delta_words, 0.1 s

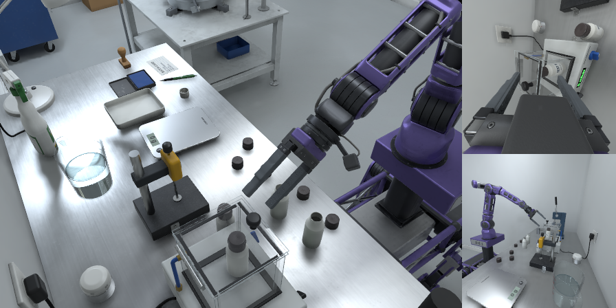R 42 553 446, -68 59 -44, 50 81 31, 80. Camera 804, -2 70 71, 100 3 0

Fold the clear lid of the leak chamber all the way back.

R left 11 near 7
